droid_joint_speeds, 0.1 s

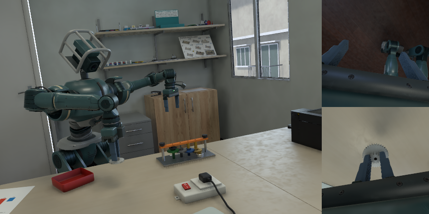R joints 108 49 -113 78 -77 84 2, 535 -339 883, 0 0 -100, -40 92 0, 20. L joints 126 82 -114 120 100 -98 38, 350 366 927, 0 0 -100, 0 -100 0, 110. Torso joints 285. Base. Camera 1296 -1080 1233, -57 80 -17, 82 56 -10

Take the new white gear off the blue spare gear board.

[-0.01, -0.01, 0.00, -0.02, 0.00, 0.00, -0.01, 0.87, 0.00, -0.01, 0.00, -0.01, 0.00, 0.00, 0.00, 0.00, 0.000, 0.037, 0.165, -0.29]
